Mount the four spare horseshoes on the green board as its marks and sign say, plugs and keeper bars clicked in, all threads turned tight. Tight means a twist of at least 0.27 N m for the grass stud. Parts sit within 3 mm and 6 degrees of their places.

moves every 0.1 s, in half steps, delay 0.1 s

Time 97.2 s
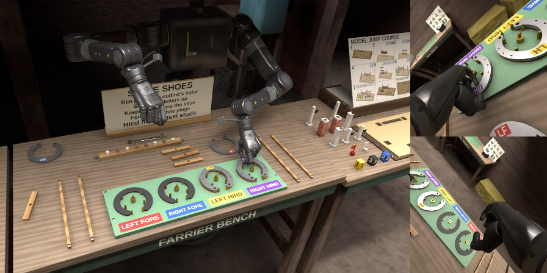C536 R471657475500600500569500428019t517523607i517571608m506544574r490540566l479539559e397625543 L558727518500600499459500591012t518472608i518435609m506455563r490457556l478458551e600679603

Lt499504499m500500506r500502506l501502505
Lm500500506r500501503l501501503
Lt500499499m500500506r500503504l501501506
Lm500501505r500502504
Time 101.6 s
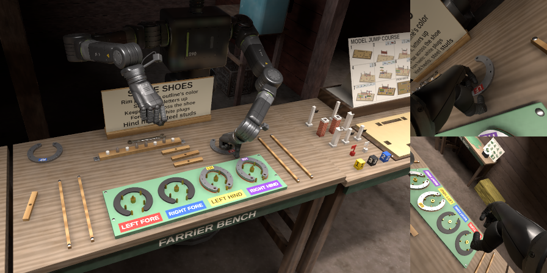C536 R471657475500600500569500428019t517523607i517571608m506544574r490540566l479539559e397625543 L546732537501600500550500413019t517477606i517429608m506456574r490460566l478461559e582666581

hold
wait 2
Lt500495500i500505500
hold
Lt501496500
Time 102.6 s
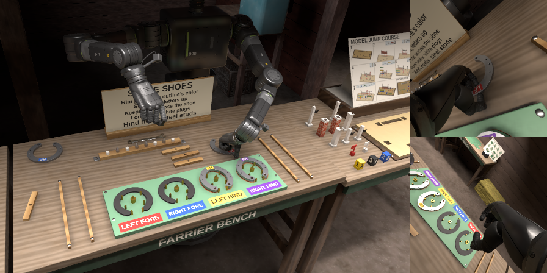C536 R471657475500600500569500428019t517523607i517571608m506544574r490540566l479539559e397625543 L546733537501600500550500413010t517472607i518437607m506456574r490460566l478461559e582666582

Lt501491496i501508496m500500499r500500499l500500499
Lt502481491i503516490m500500497r500500497l501500497
Lt503475487i505522485
L502498502m500500497r500500497l501499497
Lt502475486i503524484m500500497r500500497l501499497
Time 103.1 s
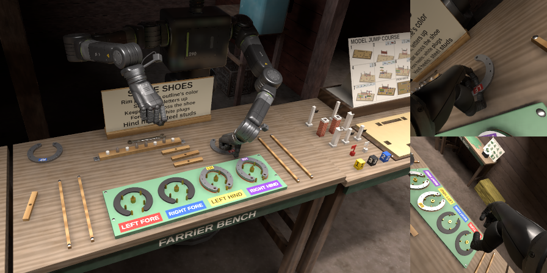C536 R471657475500600500569500428019t517523607i517571608m506544574r490540566l479539559e397625543 L546733537501600500550500413008t518470606i520438607m506456571r490460563l479461557e582666582

Lm500500497
Li505525482m500500497r500500497l500500498
Li505525482m500500497l500500498
Lm500500497r500499497l500500498
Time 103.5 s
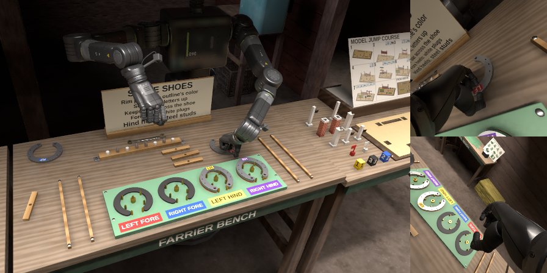C536 R471657475500600500570500428019t517523607i517571608m506544574r490540566l479539559e397625543 L546733537501600500550500413007t518469607i518438608m506456568r491460560l479460554e582666582

L500494502496500499500
L499490504493500496500t503476485m500499497r499499498l500499499
L501482504485500493500
L499474506480500489500
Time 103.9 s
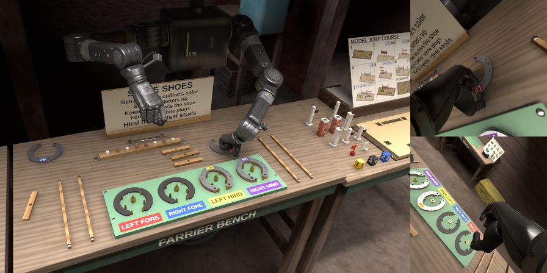C536 R471657475500600500569500428019t517523607i517571608m506544574r490540566l479539559e397625543 L546732537502600498549498413007t518469607i518438608m506456564r490459557l479460552e583666582

L498466508473500485500r500498499l500499499e544476512
L495462511467500482500
L492456517462500479500
L491454521462500479500
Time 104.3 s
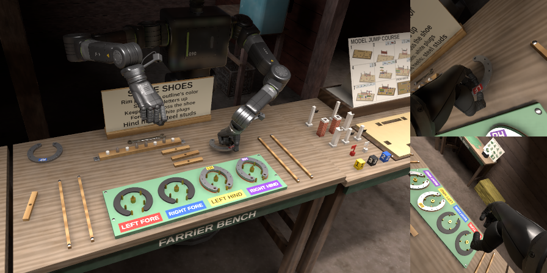C536 R471656475500600500569500428019t517523607i517571608m506544574r490540566l479539559e397625543 L546727537512597481548477415007t518469607i518438608m506455563r490457556l478459551e592662585

L493460515474500486500
L496468507489500495500
L500464502
L502452500
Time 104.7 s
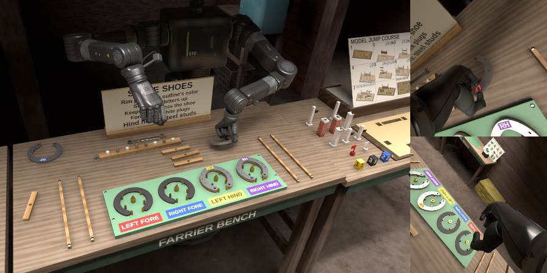C536 R471657475500600500569500428019t517523607i517571608m506544574r490540566l479539559e397625543 L545719539522591463545458421007t518468607i518437609m506455563r490457556l478458551e597658587

L502432502i506526479
L499418504
L499418504
L500432502
